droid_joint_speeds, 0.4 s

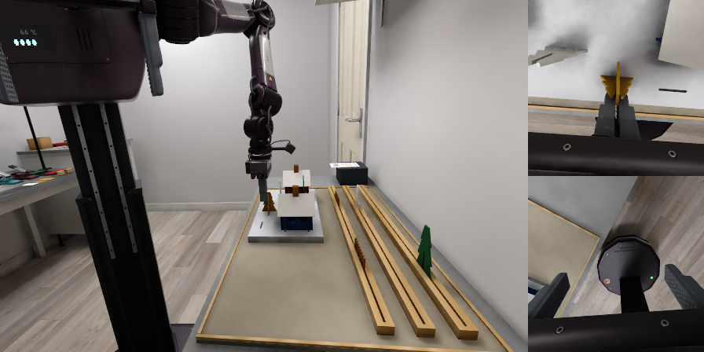R joints 144 -10 -133 96 -29 48 -158, 439 69 378, 0 0 -100, 0 -100 0, 110. L joints 66 120 -135 129 -26 -24 -46, 86 409 80, 0 0 -100, 83 -56 0, 2. Torso joints 838. Base. Camera 739 104 349, -87 41 -27, 45 89 -7

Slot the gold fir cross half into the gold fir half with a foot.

[0.00, 0.00, 0.00, 0.00, 0.00, 0.00, 0.00, 0.00, -0.12, -0.12, 0.02, -0.04, 0.12, 0.01, 0.05, 1.00, -0.001, 0.000, 0.000, 0.000]
